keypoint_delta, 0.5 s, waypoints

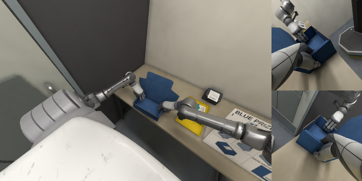R 234 693 348, 3 100 4, -83 0 55, 4, tips 20 56 131, 24 76 134, 7 76 134, -11 76 130. L 21 694 491, 3 100 5, -78 -1 62, 5, tips 19 -53 133, 26 -74 135, 7 -73 133, -11 -73 130. Base. Head 39 50. Camera 1506, 0 77 64, 100 0 0

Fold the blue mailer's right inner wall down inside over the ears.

R563501514496499503503499498t498513495i500493499m500498500r500498500 L565500513504501497497501503t493483493i499505499m500504498r501501500 B500500500
